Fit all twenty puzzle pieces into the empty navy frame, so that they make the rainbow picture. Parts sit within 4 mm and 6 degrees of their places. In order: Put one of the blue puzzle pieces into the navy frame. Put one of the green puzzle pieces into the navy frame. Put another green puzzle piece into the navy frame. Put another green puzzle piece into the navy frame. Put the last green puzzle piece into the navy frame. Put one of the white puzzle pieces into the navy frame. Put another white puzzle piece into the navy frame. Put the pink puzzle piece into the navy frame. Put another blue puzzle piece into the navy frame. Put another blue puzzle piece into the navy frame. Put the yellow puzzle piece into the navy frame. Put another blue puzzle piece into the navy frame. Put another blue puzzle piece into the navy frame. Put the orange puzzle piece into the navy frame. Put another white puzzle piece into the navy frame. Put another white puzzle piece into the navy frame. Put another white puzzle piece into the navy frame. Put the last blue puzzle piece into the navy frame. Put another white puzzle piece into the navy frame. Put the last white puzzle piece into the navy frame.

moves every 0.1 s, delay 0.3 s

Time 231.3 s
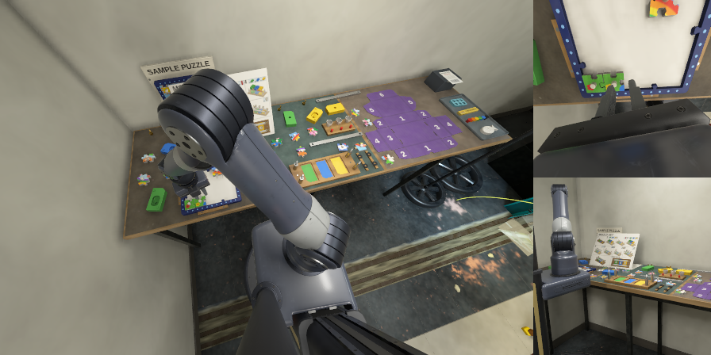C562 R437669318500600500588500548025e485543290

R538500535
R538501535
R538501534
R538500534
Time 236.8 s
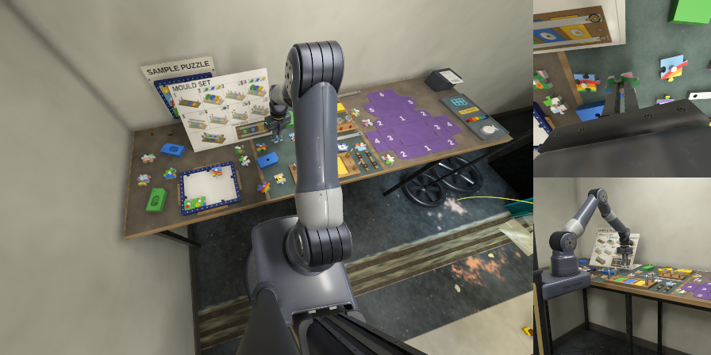C562 R514668394500600500588500547010e525552329

R467500458500503500500
R467501457
R467501457500502500500
R467500457500503500500
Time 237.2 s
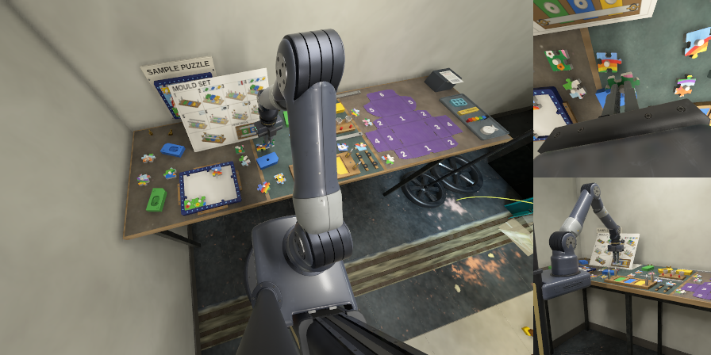C562 R502665380500600500590500544010e520545320

R467500457499503501500
R467500457499503501500
R467501457500503500500
R467501458500502500500
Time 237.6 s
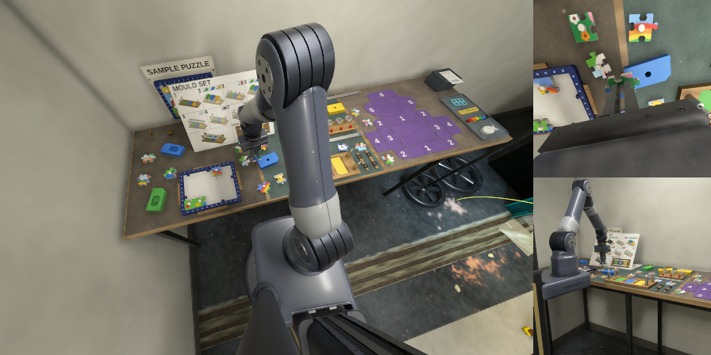C562 R487665361501600501591499540010e513540311

R466502457500502501500
R467503457500503501500
R468506458
R469509461499502500500
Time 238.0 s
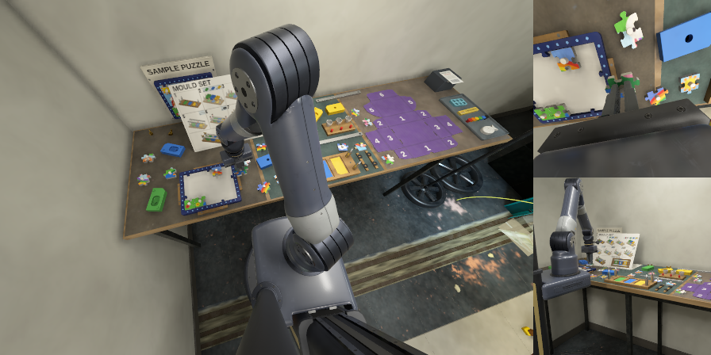C562 R472665343501600500593499537010e505537302

R474512467499503500500
R480512474
R488508484500501501500
R495504491
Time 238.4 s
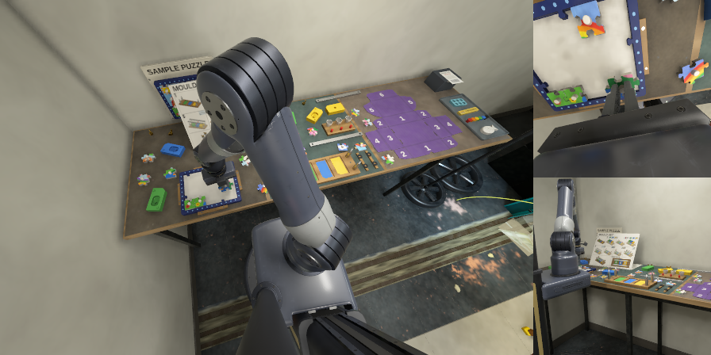C562 R457668325501600500594499533010e496538294

hold
hold
hold
hold
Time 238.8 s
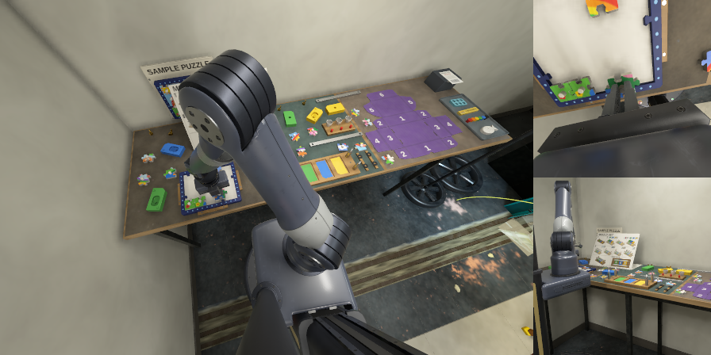C562 R453671319500600500595500532010e491540291

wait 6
R501502500
R501504500
R501508500
R501510499
R501510499
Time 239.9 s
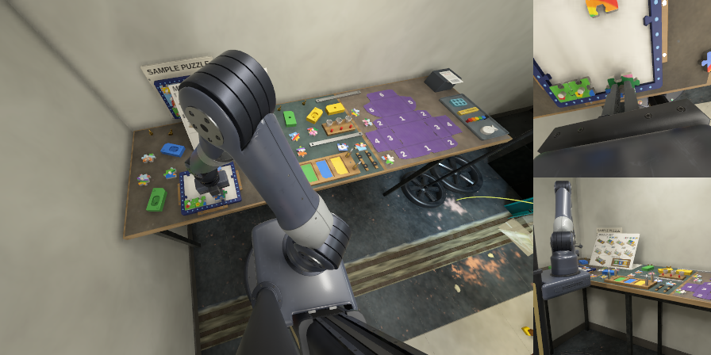C562 R453672320500600500595500532010e491540292

R501509499
R501508499
R501507499
R501505499
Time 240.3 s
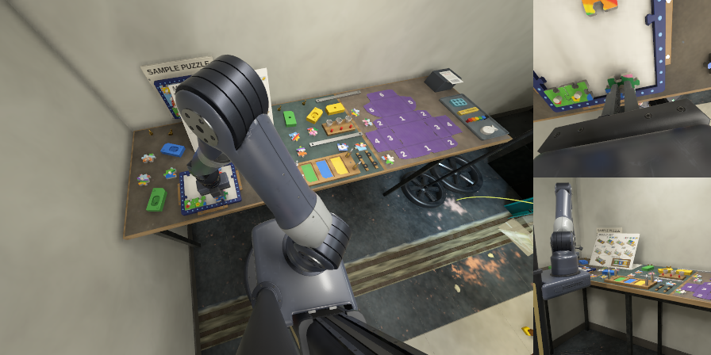C562 R453676320500600500595500532010e489542293

hold
R500501499
hold
hold
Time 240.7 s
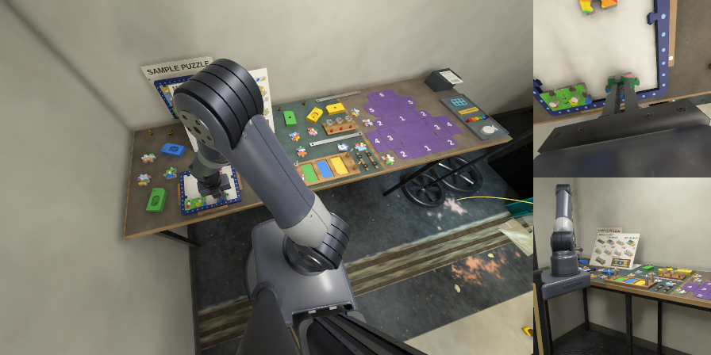C562 R453678320500600500595500532010e487544295

hold
R501500499500499500516
hold
hold
hold
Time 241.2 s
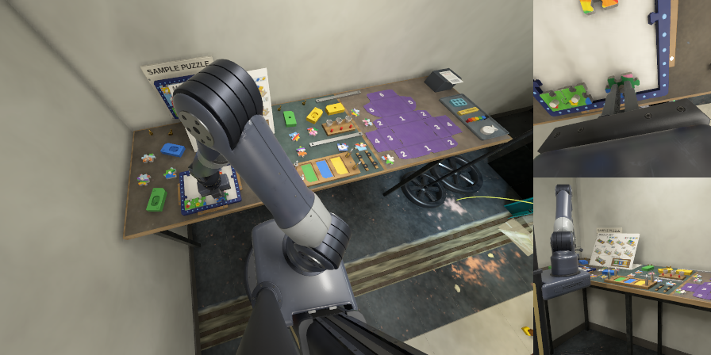C562 R453678320500600500595500532010e487544295

hold
hold
hold
hold
hold
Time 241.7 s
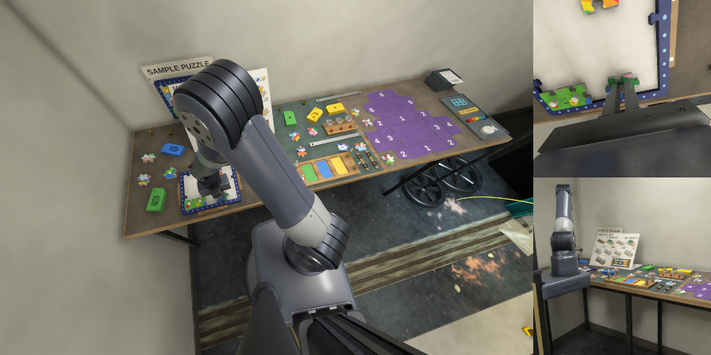C562 R453678320500600500595500533015e487544295

hold
R501497498
R501492499
R502483501
R503478504
